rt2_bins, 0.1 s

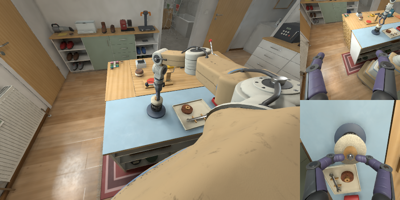R 426 -434 1015, 0 0 -100, 77 -64 0, 23, tips 0 -20 130, 0 20 130. L 296 492 1346, 55 -66 -51, -73 -68 8, 126, tips 0 75 146, 0 -74 147. Base. Head -42 48. Camera 58 -26 1584, 50 -46 -74, -67 -74 1

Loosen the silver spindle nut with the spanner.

0 128 128 128 128 128 128 222 128 132 128 128 124 128 128 128 128 128 128 128 0 128 128 128 128 128 128 128 128 128 128 128
